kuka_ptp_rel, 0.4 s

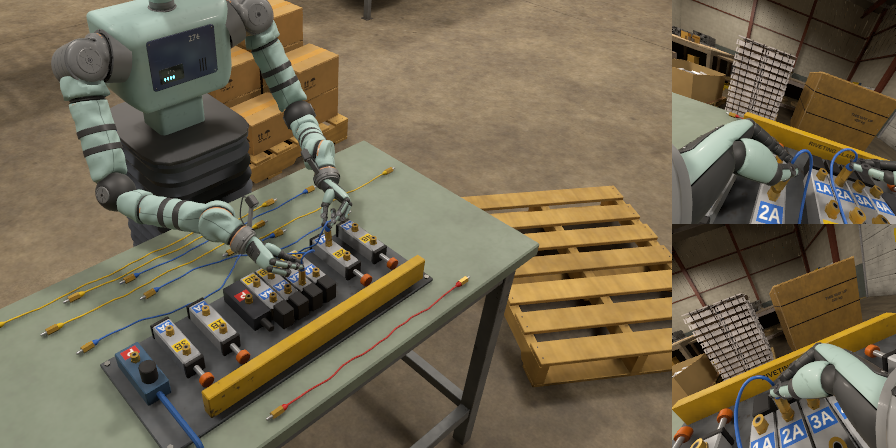R joints 31 14 -20 77 18 -33 98, 632 -91 105, 50 77 -41, 84 -54 1, 0, tips 14 35 106, 15 47 106, 5 37 58. L joints 25 14 -23 90 23 -41 95, 575 44 115, 38 -82 -42, -91 -42 0, 0, tips 13 -32 105, 14 -46 106, 5 -37 63. Torso joints 352. Base. Camera 1430 -713 1036, -57 52 -63, 66 75 2

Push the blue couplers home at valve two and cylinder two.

R: PTP_REL {A1 0.06, A2 -0.02, A3 -0.01, A4 -0.11, A5 0.00, A6 0.03, A7 -0.01}
R: GRIP(0.5)
L: PTP_REL {A1 -0.37, A2 0.47, A3 -0.21, A4 -0.87, A5 0.07, A6 1.63, A7 -0.71}
L: SET_thumb({thumb_x 0.0, thumb_y -3.0, thumb_z 0.4})
L: SET_index({index_x 0.4, index_y 4.3, index_z -1.2})
